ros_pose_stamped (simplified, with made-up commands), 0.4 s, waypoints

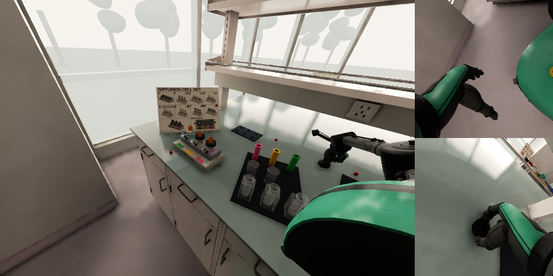R 241 -885 866, 0 0 -100, 5 -100 0, 45, tips 15 18 124, 24 78 125, 6 78 125, -10 40 64, -21 39 58. L 131 312 419, -13 16 -98, -99 7 14, 96, tips 15 12 123, 21 -106 124, 4 -106 125, -13 -107 122, -28 -104 102. Base. Head -32 28. Camera 122 -48 1342, 70 -47 -54, -53 -85 5
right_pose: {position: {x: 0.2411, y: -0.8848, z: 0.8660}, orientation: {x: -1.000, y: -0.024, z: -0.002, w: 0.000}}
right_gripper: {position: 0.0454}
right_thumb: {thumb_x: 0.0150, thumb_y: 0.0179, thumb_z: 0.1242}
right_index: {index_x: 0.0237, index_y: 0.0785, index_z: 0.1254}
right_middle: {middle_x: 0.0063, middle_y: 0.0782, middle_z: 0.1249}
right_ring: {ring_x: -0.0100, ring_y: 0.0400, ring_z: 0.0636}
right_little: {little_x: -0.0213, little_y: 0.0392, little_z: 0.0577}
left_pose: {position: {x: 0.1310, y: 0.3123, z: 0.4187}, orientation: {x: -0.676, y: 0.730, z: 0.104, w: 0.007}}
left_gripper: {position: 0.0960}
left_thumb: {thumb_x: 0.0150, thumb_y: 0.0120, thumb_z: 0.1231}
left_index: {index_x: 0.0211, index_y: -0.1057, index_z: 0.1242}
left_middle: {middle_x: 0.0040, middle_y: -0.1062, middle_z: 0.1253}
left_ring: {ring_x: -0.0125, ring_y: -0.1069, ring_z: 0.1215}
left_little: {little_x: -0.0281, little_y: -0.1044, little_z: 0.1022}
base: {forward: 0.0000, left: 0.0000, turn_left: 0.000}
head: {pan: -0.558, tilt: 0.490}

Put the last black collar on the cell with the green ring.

right_pose: {position: {x: 0.2494, y: -0.8796, z: 0.8865}, orientation: {x: -0.999, y: -0.054, z: -0.002, w: 0.000}}
right_gripper: {position: 0.0297}
right_thumb: {thumb_x: 0.0160, thumb_y: 0.0389, thumb_z: 0.1202}
right_index: {index_x: 0.0227, index_y: 0.0655, index_z: 0.1234}
right_middle: {middle_x: 0.0063, middle_y: 0.0672, middle_z: 0.1229}
right_ring: {ring_x: -0.0099, ring_y: 0.0399, ring_z: 0.0590}
right_little: {little_x: -0.0203, little_y: 0.0402, little_z: 0.0547}
left_pose: {position: {x: 0.1308, y: 0.3123, z: 0.4188}, orientation: {x: -0.676, y: 0.730, z: 0.104, w: 0.007}}
